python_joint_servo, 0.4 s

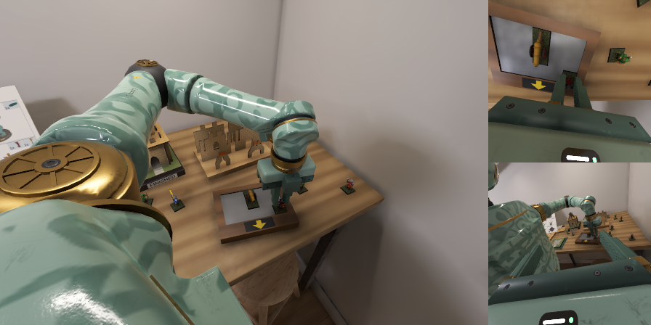R joints 34 44 -6 126 -73 86 -62, 352 -135 1144, -18 98 -7, 98 17 -12, 110. L joints 90 67 -90 127 -131 103 96, 393 282 904, 1 0 -100, 92 -38 0, 16. Torso joints 289. Base. Head 55 43. Camera 134 68 1329, 42 59 -68, 81 -58 0
right.servo_j([0.599, 0.774, -0.098, 2.195, -1.274, 1.497, -1.076])
right.gripper.move(0.110)
left.servo_j([1.564, 1.164, -1.574, 2.216, -2.286, 1.791, 1.681])
left.gripper.move(0.016)
torso.move(0.289)
base.move(0.000, 0.000, 0.000)
head.move(0.951, 0.753)

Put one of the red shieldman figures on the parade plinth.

left.servo_j([1.561, 1.167, -1.570, 2.221, -2.285, 1.781, 1.680])
left.gripper.move(0.031)
